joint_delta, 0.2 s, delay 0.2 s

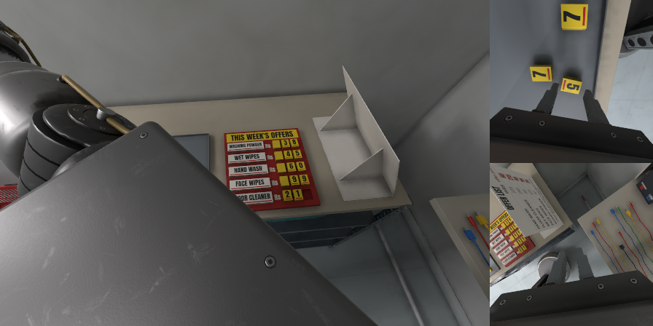R joints -55 147 69 82 -75 26 113, 623 -273 470, 23 19 -96, 47 -88 -6, 20. L joints 44 98 -127 131 -9 -35 -143, 72 490 51, 0 0 -100, -80 -59 0, 48. Torso joints 838. Base. Head 44 58. Camera 99 49 720, 38 37 -85, 70 -72 0

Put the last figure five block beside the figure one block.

R500501500499500500500500 L481487505490519500498500 B500500500 E499500
